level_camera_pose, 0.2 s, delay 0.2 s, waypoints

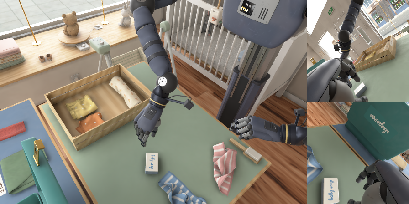R 5 663 443, -3 100 -4, -59 -5 -81, 24, tips 15 19 124, 15 74 125, 7 43 74, -10 40 66, -21 39 59. L 318 614 444, -50 84 20, 78 54 -32, 20, tips 15 -22 124, 16 -71 125, 6 -44 74, -10 -40 66, -21 -39 59. Base. Camera 1604, 2 72 69, 100 -3 0
R501666361497600496441495419024t500500500i500500500m500500500r500500500l500500500 L579654361450584520578554468020t500500500i500500500m500500500r500500500l500500500 B500500500

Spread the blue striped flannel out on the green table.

R511673351497600496442494419025 L581653361449584520578555469020l500500499 B500500501
